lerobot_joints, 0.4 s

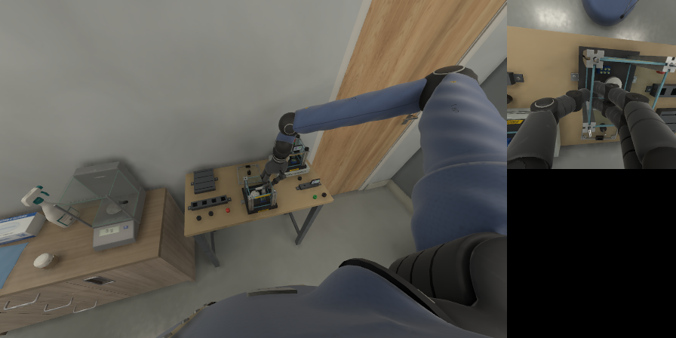R joints 93 50 -116 117 -60 -7 63, 641 -249 130, 2 13 -99, -1 99 13, 0, tips 0 -13 176, 15 9 177, -15 9 177. Torso joints 894. Base. Head -14 48. Camera 133 -27 858, 65 -16 -75, -25 -97 0
{"j1.pos": 93.1, "j2.pos": 50.2, "j3.pos": -116.3, "j4.pos": 116.6, "j5.pos": -60.1, "j6.pos": -6.8, "j7.pos": 62.6, "grip.pos": 0, "thumb_x.pos": 0.0, "thumb_y.pos": -13.3, "thumb_z.pos": 175.9, "index_x.pos": 15.2, "index_y.pos": 9.0, "index_z.pos": 177.0, "middle_x.pos": -15.2, "middle_y.pos": 8.6, "middle_z.pos": 177.1, "t1.pos": 894.4, "forward.pos": 0.0, "left.pos": 0.0, "turn_left.pos": 0.0, "pan.pos": -14.3, "tilt.pos": 48.0}

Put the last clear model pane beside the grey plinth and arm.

{"j1.pos": 95.0, "j2.pos": 50.1, "j3.pos": -114.9, "j4.pos": 117.1, "j5.pos": -62.5, "j6.pos": -4.9, "j7.pos": 63.9, "grip.pos": 15, "thumb_x.pos": 0.0, "thumb_y.pos": -26.6, "thumb_z.pos": 176.4, "index_x.pos": 15.2, "index_y.pos": 23.8, "index_z.pos": 177.5, "middle_x.pos": -15.2, "middle_y.pos": 24.3, "middle_z.pos": 177.6, "t1.pos": 894.3, "forward.pos": 0.0, "left.pos": 0.0, "turn_left.pos": 0.0, "pan.pos": -14.3, "tilt.pos": 48.0}
